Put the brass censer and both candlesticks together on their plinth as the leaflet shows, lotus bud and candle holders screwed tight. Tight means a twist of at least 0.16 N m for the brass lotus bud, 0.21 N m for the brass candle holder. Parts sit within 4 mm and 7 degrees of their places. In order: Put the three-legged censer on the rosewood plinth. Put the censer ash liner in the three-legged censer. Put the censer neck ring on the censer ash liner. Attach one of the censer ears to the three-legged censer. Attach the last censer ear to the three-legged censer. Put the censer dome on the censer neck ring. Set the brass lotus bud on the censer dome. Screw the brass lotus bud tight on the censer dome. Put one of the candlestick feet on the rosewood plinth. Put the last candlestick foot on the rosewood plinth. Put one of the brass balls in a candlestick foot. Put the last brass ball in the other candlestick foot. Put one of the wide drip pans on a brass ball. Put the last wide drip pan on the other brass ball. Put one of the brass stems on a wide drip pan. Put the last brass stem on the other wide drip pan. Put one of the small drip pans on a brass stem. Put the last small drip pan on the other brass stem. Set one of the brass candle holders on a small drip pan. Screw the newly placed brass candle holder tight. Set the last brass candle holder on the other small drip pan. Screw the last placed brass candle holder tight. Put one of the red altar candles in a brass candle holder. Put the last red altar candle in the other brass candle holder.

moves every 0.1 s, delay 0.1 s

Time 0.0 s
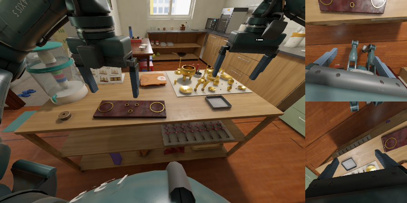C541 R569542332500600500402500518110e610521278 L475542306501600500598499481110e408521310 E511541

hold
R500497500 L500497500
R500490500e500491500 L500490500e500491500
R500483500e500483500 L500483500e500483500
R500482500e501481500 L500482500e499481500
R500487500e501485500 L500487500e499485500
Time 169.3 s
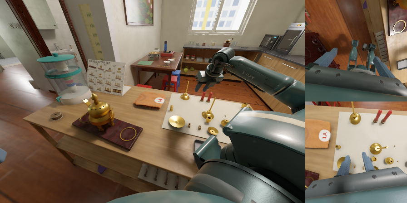C536 R571575381497591541600501504036e613546301 L427545261500600501580499560110e379524213 E463536

R555511508504499500500
R550514508504499500500
R537517506504500500500
R517518502e502506491
R505513501
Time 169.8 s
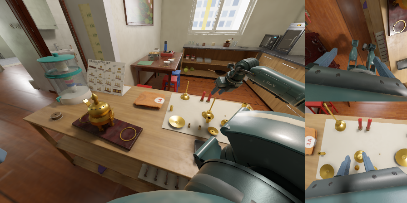C536 R596583385497588547600501505036e618548288 L427545261500600501580499560110e379524213 E463536

hold
R500501500
hold
hold
R500503500
R500509500
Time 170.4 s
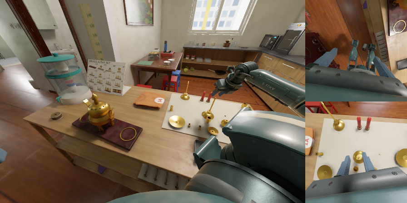C536 R597585386497588548600501505036e618549287 L427545261500600501580499560110e379524213 E463536

R500516499
R500522499
R500523500
R500520501
R500516500
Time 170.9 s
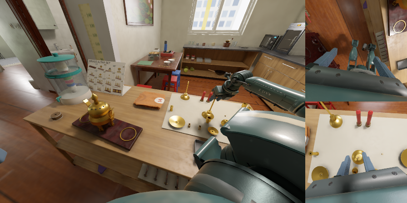C536 R597595386497588548600501505036e618549286 L427545261500600501580499560110e379524213 E463536

R500512500
R500507500e500502500
Re500503500
hold
R500500499499500500464
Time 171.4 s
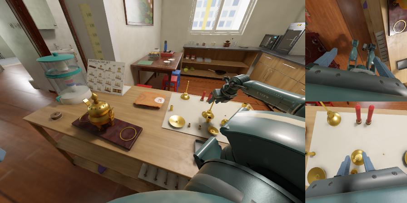C536 R597599386497588548600501505036e618549286 L427544261500600501580499560110e379523213 E463536

hold
hold
hold
hold
hold
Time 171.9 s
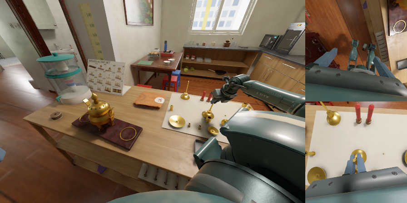C536 R597599386497588547600501505008e618549287 L427544261500600501580499560110e379523213 E463536

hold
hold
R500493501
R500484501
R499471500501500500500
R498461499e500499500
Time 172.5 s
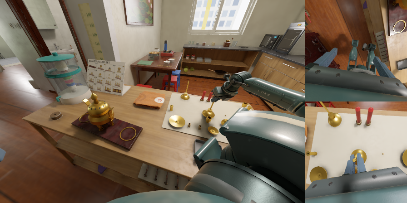C536 R597595385497589546600501505008e618548287 L427544261500600501580499560110e379523213 E463536

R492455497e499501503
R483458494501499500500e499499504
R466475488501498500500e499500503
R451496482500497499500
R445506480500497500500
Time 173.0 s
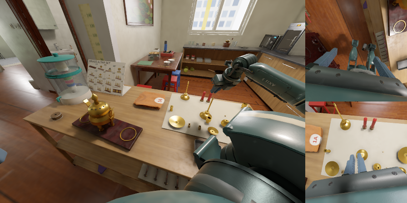C536 R586577381496588548600500507009e618549288 L427545261500600501580499560110e379524213 E463536

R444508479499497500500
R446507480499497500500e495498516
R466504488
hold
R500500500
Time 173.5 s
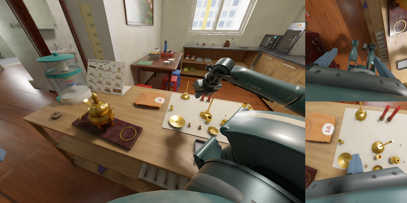C536 R562579372495588547599499511000e617547293 L427544261500600501580499560110e379523213 E463536

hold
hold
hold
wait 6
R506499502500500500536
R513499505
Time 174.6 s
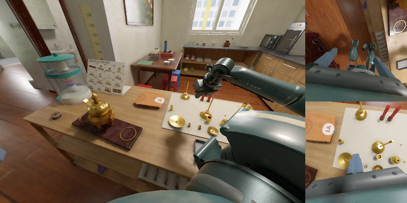C536 R562580372495588547599500511000e617547293 L427544261500600501580499560110e379523213 E463536

R525499510
R536499514
R543498516e503503490
R546498517e502506492
R543503516501501500500
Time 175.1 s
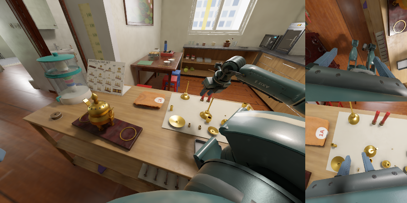C536 R577579378494588547599500512036e618547289 L427544261500600501580499560110e379523213 E463536

R536510514
R522513508
R508513503
R502508501
hold
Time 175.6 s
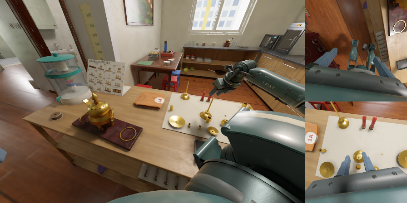C536 R593584384494588547599500511036e618548287 L427545261500600501580499560110e379523213 E463536

hold
hold
R499505500
R499512500
R500519500
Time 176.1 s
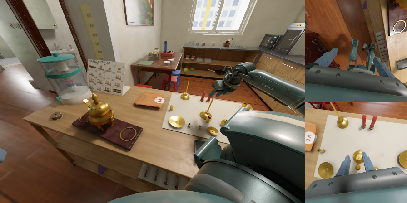C536 R593586384495588547599500511036e618548287 L427545261500600501580499560110e379523213 E463536

R500524499e500503499
R500523500e500504499
R500519500
R500514500
R500510500
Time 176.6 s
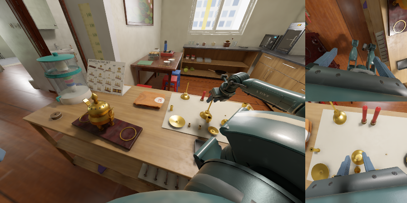C536 R593597385495588547599500511036e618549286 L427544261500600501580499560110e379523213 E463536

R500505500
hold
hold
R500500500499500500464
hold
hold
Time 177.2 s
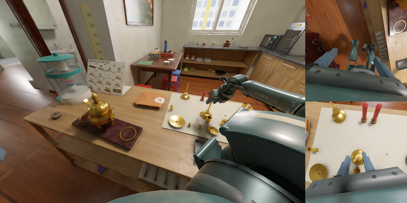C536 R593599385495588547599500511032e618548287 L427544261500600501580499560110e379523213 E463536

hold
hold
hold
hold
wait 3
R500493500
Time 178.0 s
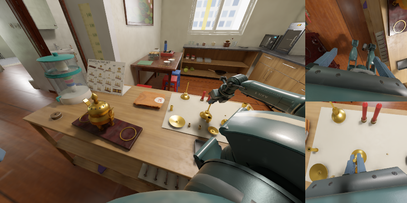C536 R593599385495588547599500511008e618548287 L427544261500600501580499560110e379523213 E463536

R500484500
R499470500
R494461498501500500500e500501500
R477467492e500502500
R460479485e499501503
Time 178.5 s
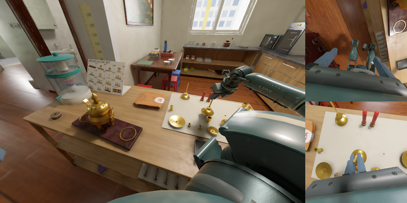C536 R592588384495588546599500511008e618548287 L427544261500600501580499560110e379523213 E463536

R449491481
R444499479
R444503479
R443503479
R443503479500499501500e489499527
